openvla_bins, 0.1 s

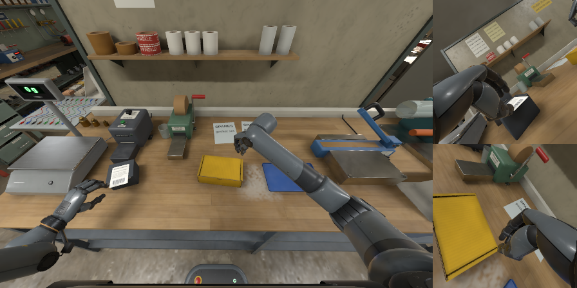R 119 36 700, 7 78 62, -45 -53 72, 6, tips 17 36 123, 24 58 124, 6 58 125, -14 58 121. L -462 193 584, 20 -4 98, -19 98 8, 26, tips 16 -26 123, 25 -68 124, 6 -68 125, -14 -68 121. Base. Head 0 46. Camera 1536, 0 -70 -72

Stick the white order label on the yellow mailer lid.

128 128 128 128 128 128 15 128 128 128 128 128 128 128 128 128 128 128 128 133 133 135 141 131 125 69 128 128 128 128 128 128 128 128 128 128 128 128 128 128 128 128 128
